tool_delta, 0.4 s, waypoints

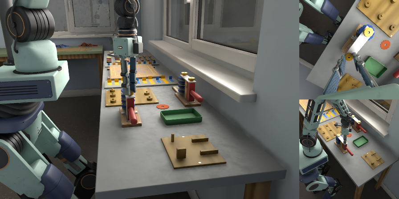R -76 252 863, 0 100 0, 49 0 87, 28. Base. Camera 384, 0 33 95, 100 1 0

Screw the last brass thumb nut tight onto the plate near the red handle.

R500500499500501596489 B500500500
